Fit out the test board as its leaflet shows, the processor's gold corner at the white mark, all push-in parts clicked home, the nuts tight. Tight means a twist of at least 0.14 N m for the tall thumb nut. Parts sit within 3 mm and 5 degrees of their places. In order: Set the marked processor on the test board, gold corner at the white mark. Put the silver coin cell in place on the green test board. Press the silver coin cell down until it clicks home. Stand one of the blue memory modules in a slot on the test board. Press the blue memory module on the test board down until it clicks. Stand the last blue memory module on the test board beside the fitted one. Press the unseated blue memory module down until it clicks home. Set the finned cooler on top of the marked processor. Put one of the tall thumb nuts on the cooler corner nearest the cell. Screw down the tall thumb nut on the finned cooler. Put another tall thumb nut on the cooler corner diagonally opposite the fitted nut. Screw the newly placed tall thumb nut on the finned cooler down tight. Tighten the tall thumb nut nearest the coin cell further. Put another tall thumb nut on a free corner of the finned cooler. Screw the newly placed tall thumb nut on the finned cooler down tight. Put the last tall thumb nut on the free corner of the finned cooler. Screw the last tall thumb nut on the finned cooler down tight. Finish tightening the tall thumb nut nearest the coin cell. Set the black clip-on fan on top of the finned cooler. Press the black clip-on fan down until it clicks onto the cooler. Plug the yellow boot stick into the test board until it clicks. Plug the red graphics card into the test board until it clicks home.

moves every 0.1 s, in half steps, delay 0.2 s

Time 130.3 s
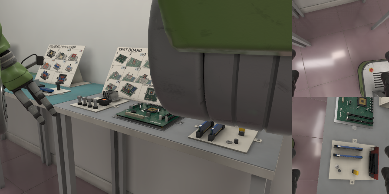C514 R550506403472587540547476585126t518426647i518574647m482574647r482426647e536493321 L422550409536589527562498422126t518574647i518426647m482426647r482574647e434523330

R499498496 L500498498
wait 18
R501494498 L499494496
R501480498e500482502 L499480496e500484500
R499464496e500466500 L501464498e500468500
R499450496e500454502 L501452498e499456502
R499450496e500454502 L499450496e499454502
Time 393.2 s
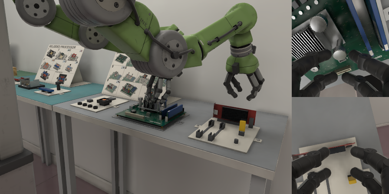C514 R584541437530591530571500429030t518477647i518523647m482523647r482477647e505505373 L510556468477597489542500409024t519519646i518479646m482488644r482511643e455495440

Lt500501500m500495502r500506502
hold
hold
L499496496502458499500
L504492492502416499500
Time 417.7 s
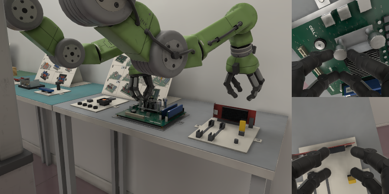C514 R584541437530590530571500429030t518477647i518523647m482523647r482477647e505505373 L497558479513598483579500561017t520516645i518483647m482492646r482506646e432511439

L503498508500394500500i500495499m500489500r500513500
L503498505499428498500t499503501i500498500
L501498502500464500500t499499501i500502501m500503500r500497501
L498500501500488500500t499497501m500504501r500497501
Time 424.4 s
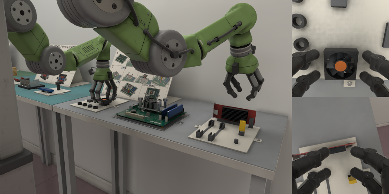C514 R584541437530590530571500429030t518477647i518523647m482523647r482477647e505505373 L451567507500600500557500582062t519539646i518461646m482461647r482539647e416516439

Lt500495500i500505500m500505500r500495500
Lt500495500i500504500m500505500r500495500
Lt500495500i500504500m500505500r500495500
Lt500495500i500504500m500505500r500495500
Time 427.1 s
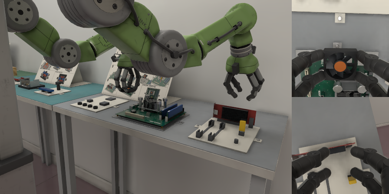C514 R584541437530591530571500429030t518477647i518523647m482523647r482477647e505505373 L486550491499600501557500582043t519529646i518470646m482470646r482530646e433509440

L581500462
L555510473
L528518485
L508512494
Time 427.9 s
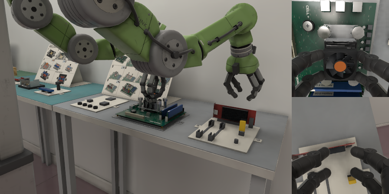C514 R584541437530590530571500429030t518477647i518523647m482523647r482477647e505505373 L508553481499600500558500582043t519529646i518470646m482470646r482530646e444506440

hold
hold
L496498501
hold
hold
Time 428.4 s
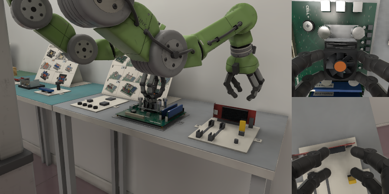C514 R584541437530591530571500429030t518477647i518523647m482523647r482477647e505505373 L508553481500600500558500582043t519529646i518470646m482470646r482530646e444507440

hold
L497508500503500500500
L497518500503502500500
L499520498
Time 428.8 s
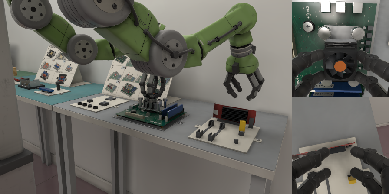C514 R584541437530590530571500429030t518477647i518523647m482523647r482477647e505505373 L508553481500600500558500582043t519529646i518470646m482470646r482530646e444507440

L497518500
L497510500
hold
hold
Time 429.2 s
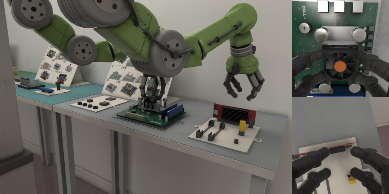C514 R584541437530590530571500429030t518477647i518523647m482523647r482477647e505505373 L507557481499600501559499581043t519529646i518470646m482470646r482530646e444508440

L499500498
L499498498t500479493i500531489m500531489r500470489
Lt500493498i500511498m500511498r500489498
Lt500501500i500500501m500499500r500501500
Lt500501500i500499500m500499500r500501500
L499498498t500502500i500499500m500499500r500501500
Lt500502500i500498500m500499500r500501500
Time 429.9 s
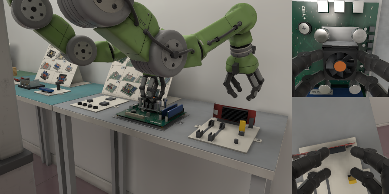C514 R584541437530590530571500429030t518477647i518523647m482523647r482477647e505505373 L508557481499600501559499581048t519531646i518468646m482468646r482532646e444508440

Lt500504500i500496500m500496500r500504500
Lt500504500i500496500m500495500r500505500
Li500497500m500497500r500504500
Li500499500
hold
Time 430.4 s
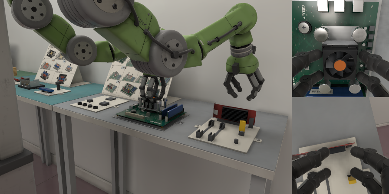C514 R584541437530590530571500429030t518477647i518523647m482523647r482477647e505505373 L508557481499600501559499581055t519535646i518464646m482464646r482535646e444508440

L497492500
L497486500t500498500i500503500m500503500r500497500
L497482500t500492500i500508500m500508500r500492500
L496482498t500488500i500512500m500512500r500488500
L497488500t500489500i500512500m500512500r500488500
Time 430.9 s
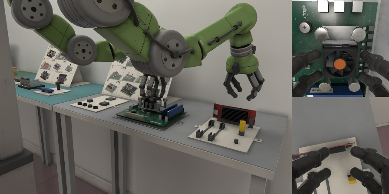C514 R584541437530590530571500429030t518477647i518523647m482523647r482477647e505505373 L508555481500600501559499581054t519535646i518465646m482465646r482536646e444507440

L497494500t500497500i500506499m500506499r500494499
Lt500488496i500518494m500518494r500482494
Lt500498500i500502500m500502500r500498500
Lt500491498i500512497m500512497r500488497
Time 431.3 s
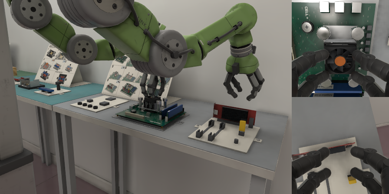C514 R584541437530590530571500429030t518477647i518523647m482523647r482477647e505505373 L508554481499600501559499581032t519524646i518477646m482477646r482524646e444507440

Lt500504502i500495503m500495503r500505503
L497500500499500498500i500495502m500495502r500505502
L497504500
L496508498
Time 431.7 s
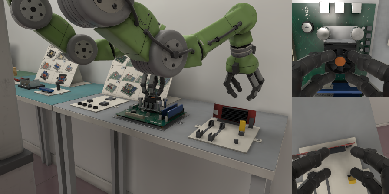C514 R584541437530590530571500429030t518477647i518523647m482523647r482477647e505505373 L508554481499600501559499581019t519519645i518484645m482484645r482516645e444507440

L496510498
L496514498
L497520500m500498501
L496526498498498501500i500498501r500501501
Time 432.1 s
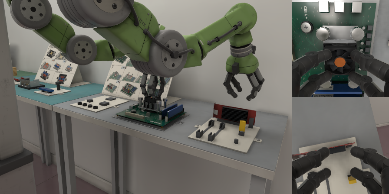C514 R584541437530590530571500429030t518477647i518523647m482523647r482477647e505505373 L508554481500600501559499581027t519522646i518479646m482479646r482521646e444507440

L496530498m500498501
L496534498
Li500498502m500498502
L495522496r500503502
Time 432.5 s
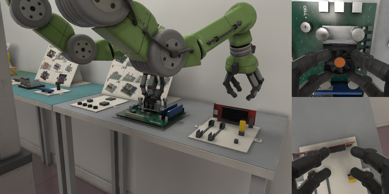C514 R583541437530590530571500429030t518477647i518523647m482523647r482477647e506505373 L508555482501600500558499581028t519522646i518478645m482478645r482521646e444507441

L495508496i500499503
L496496498i500498503r500503502
L496488498m500497502
L497488495i500498501m500499501r500503501
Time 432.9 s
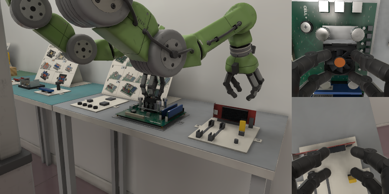C514 R583541437530590530571500429030t518477647i518523647m482523647r482477647e506505373 L508555482500600500558500581027t519522646i518479646m482479646r482521646e444507440

Li500500499m500501499r500500499
Li500501499r500499499
Li500501499r500498499
R497502495498498501500 L497492500
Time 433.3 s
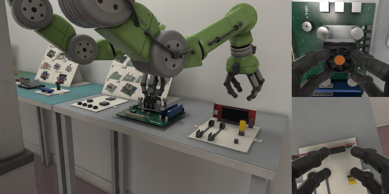C514 R584541437530590530571500429030t518477647i518523647m482523647r482477647e505505373 L508553481500600500558500581029t519522646i518477648m482477647r482523647e444507440

R494508485493494507500 L498476501
R488516469486490515500 L487462509502508499500t500505500i500495499m500495500r500505500
R481526449476484522500 L459462529508524497500t500510500i500489499m500489500r500510500
R476536439469478525500 L433472550512540496500t500515500i500484500m500484500r500515500
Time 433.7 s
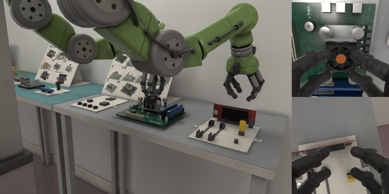C514 R583543435526593528573500431030t518477647i518523647m482523647r482477647e507504373 L507550482500600500559500581028t519522646i518478647m482478646r482522647e444505440

R476540441467478526500 L413482567517554496500t500517500i500482500m500482500r500518500
R480540455471482521500 L402488577520560498500t500518500i500481500m500481500r500519500
R488538472 L399494579523562501500t500518500i500481500m500481500r500519500
R494532487495496503500 L400494581522562504500t500518500i500481500m500481500r500519500
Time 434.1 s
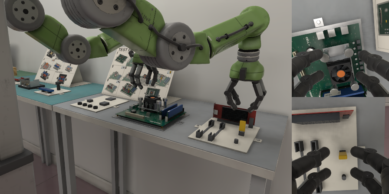C514 R578551422506599509582501443030t518477647i518523647m482523647r482477647e511500375 L493544494505599510581490558063t519540646i518461647m482461647r482539647e433508440

R495518493 L402492579522562504500t500518500i500481500m500481500r500519500
L401492578525562507500t500515501i500482500m500482500r500519500
L401494578527560508500t500511501i500485499m500485499r500515499
L404492576527558510500t500509499
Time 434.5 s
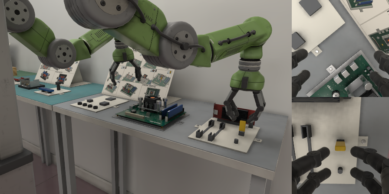C514 R577557419502600505584501445030t518477647i518523647m482523647r482477647e511501374 L472543512511597522598486513109t519563647i518438647m482438647r482562647e421511439

L411494571525554511500t500505500
L424494562523546511500t500503499i500499500m500499500
L444496545519532509500
L462496527512520506500
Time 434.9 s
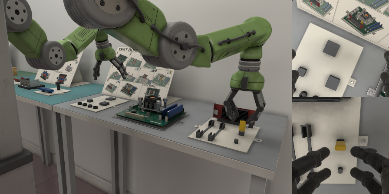C514 R577557419502600505584501445030t518477647i518523647m482523647r482477647e511501374 L452542528516593534595494470126t519574647i518426646m482426646r482574646e414512440

L483498510
R500498497 L496498501503502500500
hold
hold
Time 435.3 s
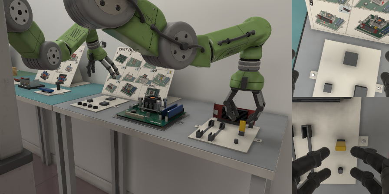C514 R577557419502600505584501445030t518477647i518523647m482523647r482477647e511501374 L446541533518591538591500458126t519574646i518426646m482426646r482574646e412512441

hold
hold
L500500497
hold
hold
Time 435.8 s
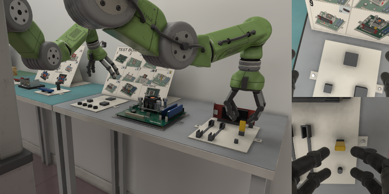C514 R577557419502600505584501445030t518477647i518523647m482523647r482477647e511501374 L446541533518590539591500458126t519574646i518426646m482426646r482574646e412512440

hold
R497512500499504498500
R497524500499506498500
R497526500
R499522498500502500500
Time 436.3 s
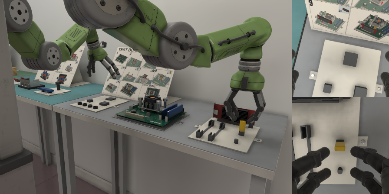C514 R577558419503600504583500444030t518477647i518523647m482523647r482477647e511502374 L446541533518590539591500458126t519574646i518426646m482426646r482574646e413513440

R498514497
R499504498
hold
Rt500503500i500497500m500497500r500503500
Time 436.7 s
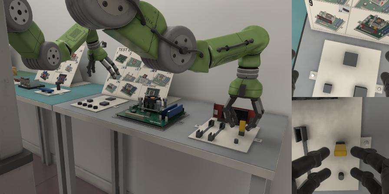C514 R577563419503600504582500443030t518477647i518523647m482523647r482477647e510503374 L446541533518590539591500458126t519574646i518426646m482426646r482574646e413512440

Rt500505500i500495500m500494500r500506500
Ri500495500
Rt500505500i500495500m500494500r500506500
Rt500505500i500495500m500494500r500506500
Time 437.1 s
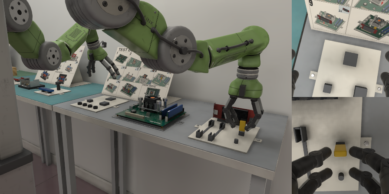C514 R577563420503600504582500443022t518482647i518519647m482519647r482481647e511503374 L446541533518590539591500458126t519574646i518426646m482426646r482574646e413512440

Rt500505500i500495500m500494500r500506500
Rt500502500i500497500m500494500r500506500
Rt500499500i500499500m500494500r500506500
Rm500494499r500506499
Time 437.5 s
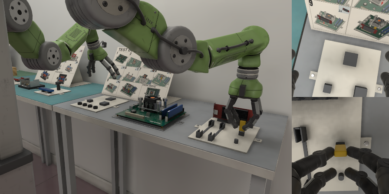C514 R577562420503600504582500443015t518485647i518516647m482512647r482488647e511503374 L446541533518590539591500458126t519574646i518426646m482426646r482574646e413512440

Rm500494499r500506499
Rt500509497i500487495m500489495r500511495
Rt500526487i500464479m500468479r500532479
Rt500539474i500449459m500454458r500546458
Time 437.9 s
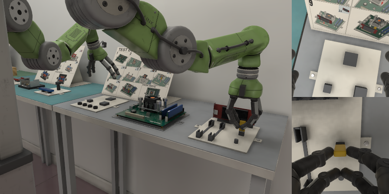C514 R577563420503600504582500443015t518484647i518515647m482506646r482494646e511503374 L446541533518590539591500458126t519574646i518426646m482426646r482574646e413512440

Rt500541469i500447452m500452451r500548451
Ri500447452
Rt500539471r500547453
hold
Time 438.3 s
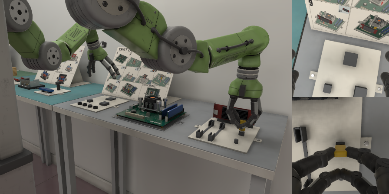C514 R577563420503600504582500443010t518488645i518514646m482504644r482496644e511503374 L446541533518590539591500458126t519574646i518426646m482426646r482574646e413512440

Rt500538472i500446451
hold
R499496498
R499480498
R494462499
R479444508
R457436518
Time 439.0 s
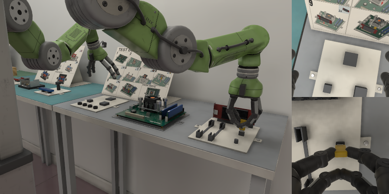C514 R577560420503600504582500443010t518488645i518514646m482504644r482496644e510502374 L446541533518590539591500458126t519574646i518426646m482426646r482574646e413512440

R426456538
R398484553
R384498558
R382500559
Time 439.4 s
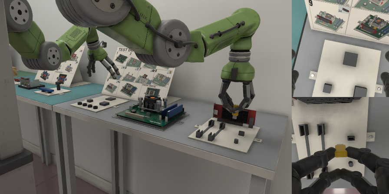C514 R565550426504600504582500443010t518488645i518514646m482504644r482496644e503501374 L446541533518590539591500458126t519574646i518426646m482426646r482574646e413513440

R385500559
R387500558
R387500558
R384500558
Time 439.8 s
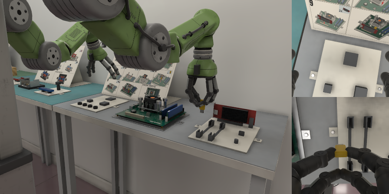C514 R541550439504600504582499443010t518488645i518514646m482504644r482496644e495503374 L446541533518590539591500458126t519574646i518426646m482426646r482574646e413512440

R384500558
R385502559
R395506555
R408510546
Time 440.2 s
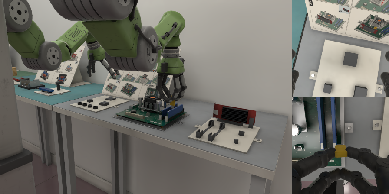C514 R516550451504600504582499443010t518488645i518514646m482504644r482496644e490504378 L446541533518590539591500458126t519574646i518426646m482426646r482574646e413512440

R444524528
R477534509
R497524500
R500508497
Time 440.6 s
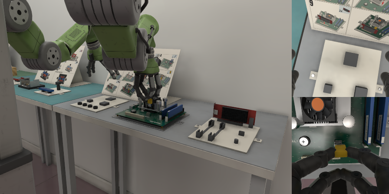C514 R500554460504600503582499443010t518488645i518514646m482504644r482496644e488505382 L446541533518590539591500458126t519574646i518426646m482426646r482574646e413512440

hold
hold
R500508497500502497500
R502516499
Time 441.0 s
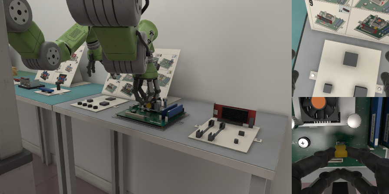C514 R500556460503600504582500443010t518488645i518514646m482504644r482496644e488506382 L446541533518590539591500458126t519574646i518426646m482426646r482574646e413512440

R499518498500500497500
R499516498
R500508497
hold
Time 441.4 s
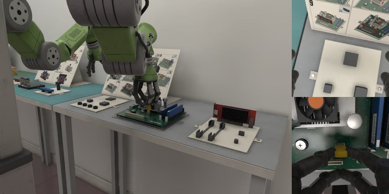C514 R500559460505600504581498442010t518488645i518514646m482504644r482496644e488507381 L446541533518590539591500458126t519574646i518426646m482426646r482574646e413512440

hold
hold
R500510497
R499518496
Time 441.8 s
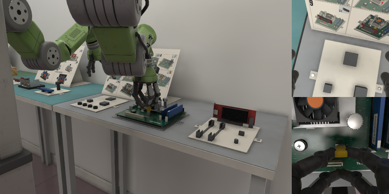C514 R500560460505600504581498442010t518488645i518514646m482504644r482496644e488507381 L446541533518590539591500458126t519574646i518426646m482426646r482574646e413512440

R498522494
R497524492t500537474m500453453
R499528491
R500526493
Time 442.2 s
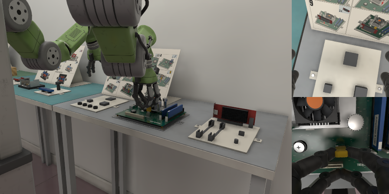C514 R500561460506600505581498442010t518488645i518515646m482504644r482496644e488508381 L446541533518590539591500458126t519574646i518426646m482426646r482574646e413512440

R500526493t500538472i500446453
hold
R500516493
R501508494
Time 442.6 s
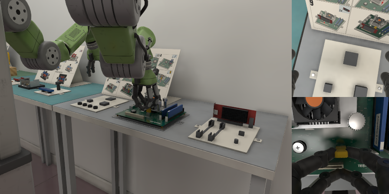C514 R500562460506600506581499442010t518489644i518515645m482504644r482496644e487508380 L446541533518590539591500458126t519574646i518426646m482426646r482574646e413512441

R502500496
R500492497
R500492497
hold
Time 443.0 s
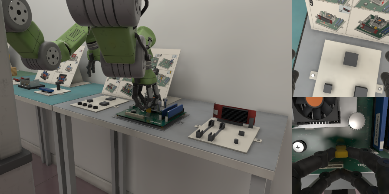C514 R500561460506600505582498442010t518489644i518515646m482504644r482496644e488508381 L446541533518590539591500458126t519574646i518426646m482426646r482574646e413513441

hold
R500496497
R500500497t500530481i500454468m500460467r500540468
Rt500511495i500481493m500484492r500516492
